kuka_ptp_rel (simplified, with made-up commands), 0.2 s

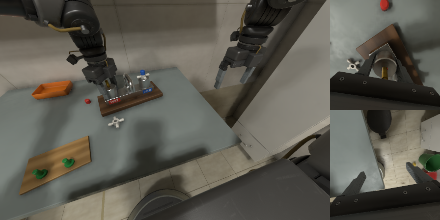R joints -14 141 31 118 -68 46 148, 399 -376 118, 0 0 -100, 0 -100 0, 110. L joints 131 2 -124 80 -66 46 -138, 560 75 65, 0 -1 -100, 83 -55 1, 55. Torso joints 465. Base. Head -18 45. Camera 127 -25 343, 67 -22 -71, -31 -95 0

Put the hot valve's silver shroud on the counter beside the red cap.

L: GRIP(37.9)
